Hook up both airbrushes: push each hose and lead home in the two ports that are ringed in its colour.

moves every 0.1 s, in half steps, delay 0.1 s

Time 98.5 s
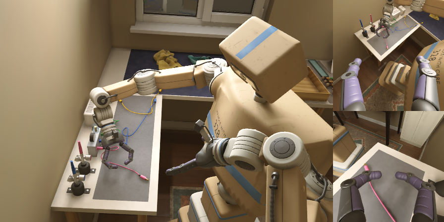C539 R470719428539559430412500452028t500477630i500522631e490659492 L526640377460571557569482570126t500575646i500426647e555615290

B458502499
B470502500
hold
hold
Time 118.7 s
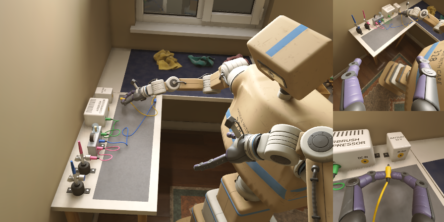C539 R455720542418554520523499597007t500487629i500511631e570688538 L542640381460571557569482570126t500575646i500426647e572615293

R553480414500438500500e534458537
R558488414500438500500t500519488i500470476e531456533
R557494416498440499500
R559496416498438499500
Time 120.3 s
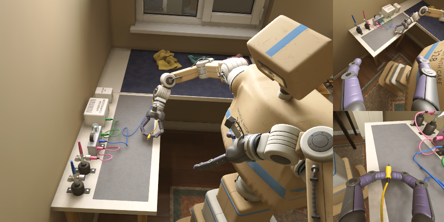C539 R492731482477554419404499527007t500488630i500511631e559672547 L542640381460571557569482570126t500575646i500426647e572615293

R502520494t500516490i500473478
R503512499t500512493i500478483
R503506499t500508495i500482488
Rt500506497i500487492
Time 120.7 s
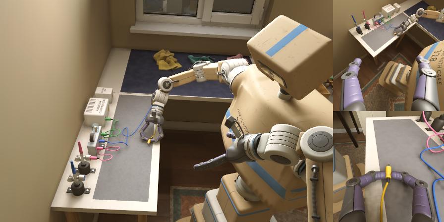C539 R492736480480555419403500524007t500488630i500511631e557675545 L542640381460571557569482570126t500575646i500426647e572615293

Rt500502499i500495498
Rt500499500i500501500
Rt500497500i500503500
Rt500495500i500505500
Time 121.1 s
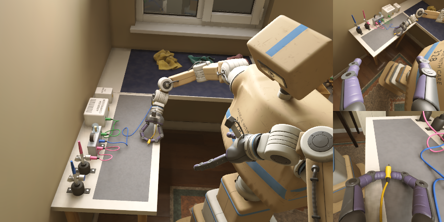C539 R492736480480555419403500524008t500486630i500511632e557675545 L542640381460571557569482570126t500575646i500426647e572615293

Rt500489500i500512499
Rt500492500i500513499
Ri500511499
Ri500502500
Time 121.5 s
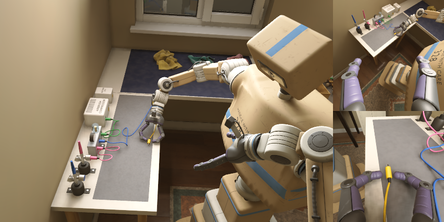C539 R492736480480555419403500524027t500477630i500521631e557675545 L542640381460571557569482570126t500575646i500426647e572615293

Ri500498500
hold
Rt500501500
hold
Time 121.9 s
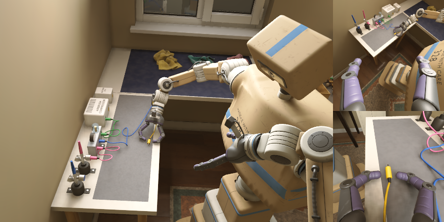C539 R492736480480555419403500524030t500476630i500523631e557675545 L542640381460571557569482570126t500575646i500426647e572615293

hold
R502494501499504502500
R501486503500510500500
R507478511500520500500
R510474522500530500500
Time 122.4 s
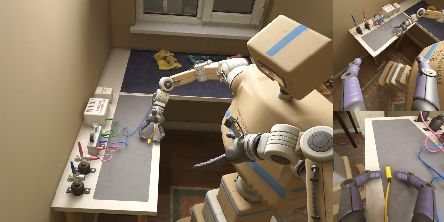C539 R492735481477555420404500528029t500477630i500522631e559674546 L542640381460571557569482570126t500575646i500426647e572615293

R512476542498542499500
R513482557498552499500e603490515
R515490570500558500500
R517496577500558500500
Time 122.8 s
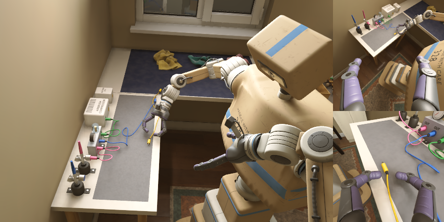C539 R493730489455555430416501554029t500477630i500522631e576672550 L542640381460571557569482570126t500575646i500426647e572615293

R517500582500560500500
R517502582500560500500
R517500577500558500500
R514500578500560500500
